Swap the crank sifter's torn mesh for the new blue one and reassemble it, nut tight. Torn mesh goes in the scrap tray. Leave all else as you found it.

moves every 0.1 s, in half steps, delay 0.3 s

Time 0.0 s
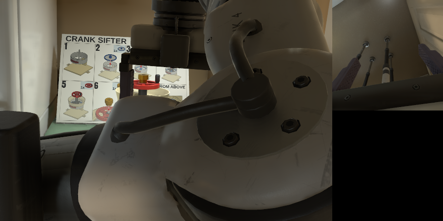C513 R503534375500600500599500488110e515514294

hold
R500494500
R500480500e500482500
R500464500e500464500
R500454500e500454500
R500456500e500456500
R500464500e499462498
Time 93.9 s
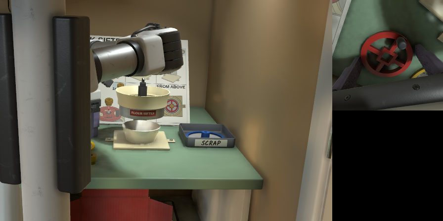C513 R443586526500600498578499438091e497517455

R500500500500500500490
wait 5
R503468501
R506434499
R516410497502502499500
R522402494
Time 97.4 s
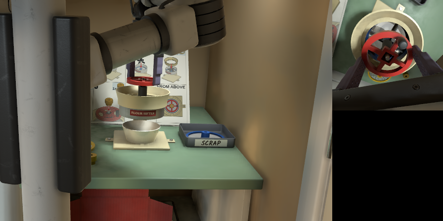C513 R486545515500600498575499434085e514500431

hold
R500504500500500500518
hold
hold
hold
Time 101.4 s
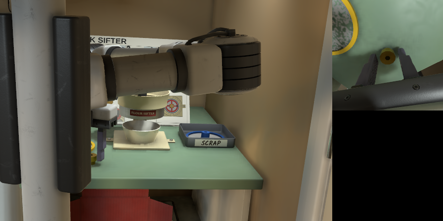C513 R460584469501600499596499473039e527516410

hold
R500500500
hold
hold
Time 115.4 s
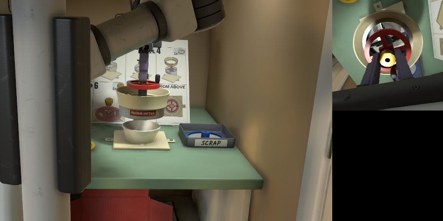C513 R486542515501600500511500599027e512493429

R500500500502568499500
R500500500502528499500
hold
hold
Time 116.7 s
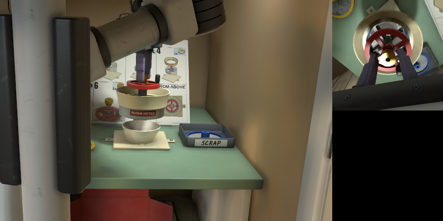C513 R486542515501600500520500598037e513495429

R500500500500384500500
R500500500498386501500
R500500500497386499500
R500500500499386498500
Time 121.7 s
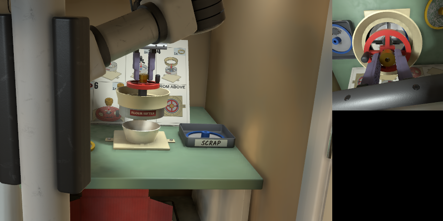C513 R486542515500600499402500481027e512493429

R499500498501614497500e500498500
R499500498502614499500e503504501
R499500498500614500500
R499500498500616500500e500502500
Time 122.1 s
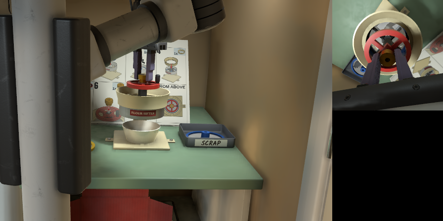C513 R486542515501600500420500560027e512493429

R500500500502616499500
R500500500502614499500e500500500
R500500500502614499500e504510500
R500500500502616499500
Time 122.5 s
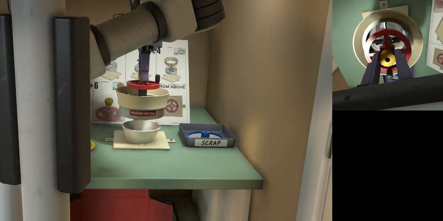C513 R486543515501600499491501600027e512493429

R500500500502608499510
R500500500502568499500
R500500500502526499500
hold
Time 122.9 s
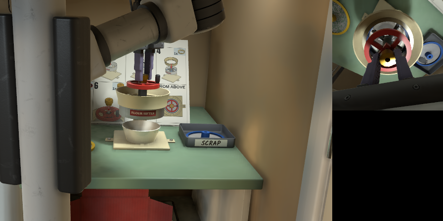C513 R486543515501600499567500574027e512493429

hold
hold
R500500500500458500500
R500500500500416500500
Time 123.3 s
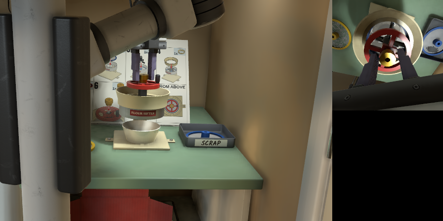C513 R486543515501600499581500559037e512491429

R500500500500398500500
R500500500497398499500
R500500500497396499500e506528508
R500500500498396501500
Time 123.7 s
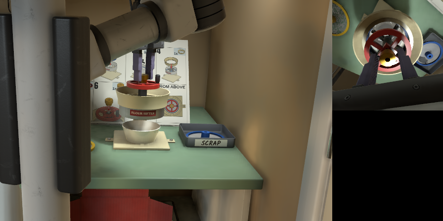C513 R486543515501600500553500585037e512493429

R500502500500396500500
R500500500500398500500
R500500500500398500500
R500500500498396501500
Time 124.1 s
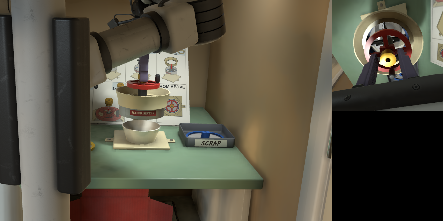C513 R486542515501600499481501598037e514498430

R500500500497396499500
R500500500499404498500
R500500500500438500500
R500500500
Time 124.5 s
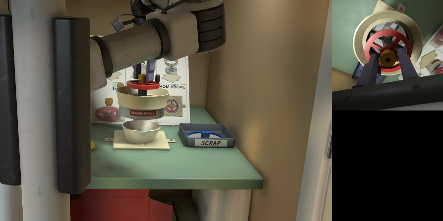C513 R486543515501600500419501558037e515502431

hold
R500500500500500500463
R500500500
hold
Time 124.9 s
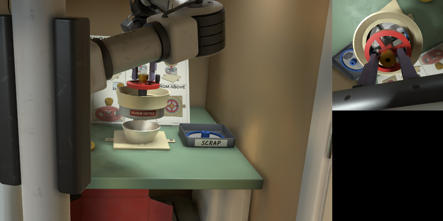C513 R486542515501600500403501525037e515503431

hold
hold
hold
hold
hold
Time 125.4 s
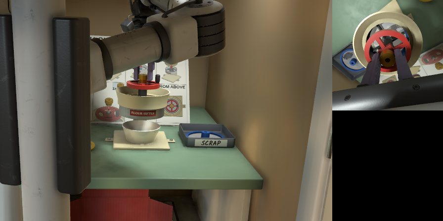C513 R486542515501600500403501525026e515503431

R500500500500542500500
R500500500500586500500
R500500500502604499500
R500500500502604499500e498488496
R500500500502604499500
R500500500502606499500
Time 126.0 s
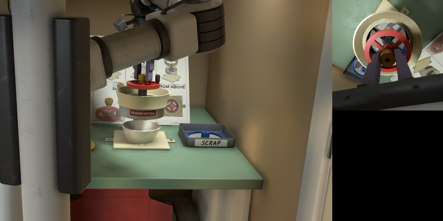C513 R486542515501600499420501560026e514502431

R500500500502606499500
R502500499502606499500
R502500499502606499500
R502500499502600499500
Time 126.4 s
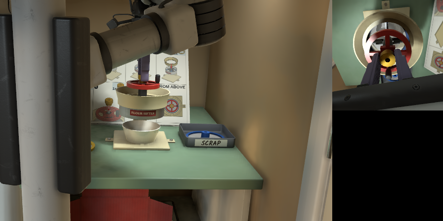C513 R486543515501600499483501599026e514499431

R500500500502566499500
hold
hold
hold
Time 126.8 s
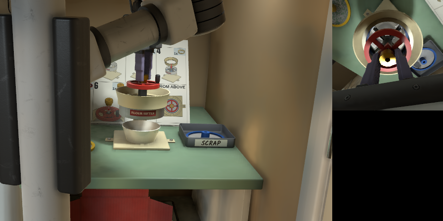C513 R486543515501600499552500586027e513494429

R500500500500504500515
hold
hold
hold
hold
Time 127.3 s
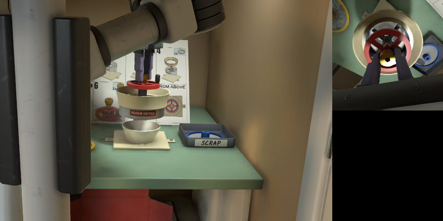C513 R486543515501600499555500583026e512493429

hold
R500486500
R500460500
R499434494500500500519
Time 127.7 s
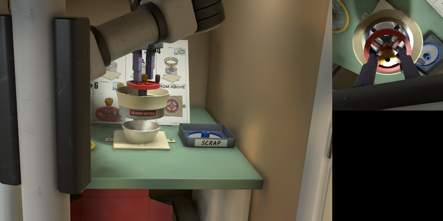C513 R486543515501600500556500583041e512493429

R498418481
R498422472
R497438470e499478480
R498462477e502488486
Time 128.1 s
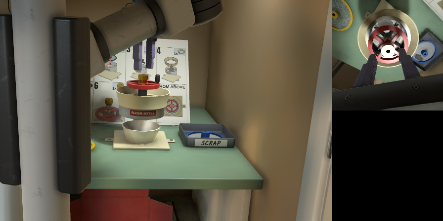C513 R486533514501600500556500583042e511490429

R499484489
hold
hold
hold
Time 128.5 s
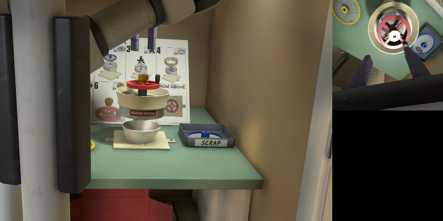C513 R486522508501600500556500583060e510484425

hold
hold
hold
hold
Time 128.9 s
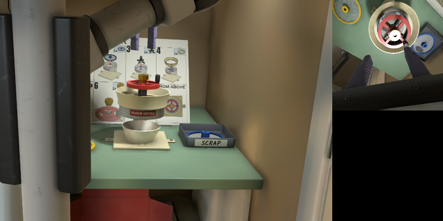C513 R486521508501600500556500583060e510484425

hold
hold
hold
hold
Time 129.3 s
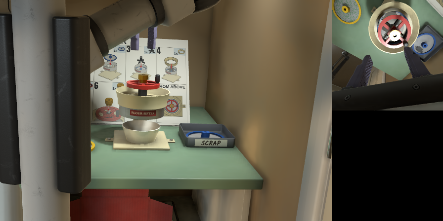C513 R486521508501600500556500583060e510484425

done
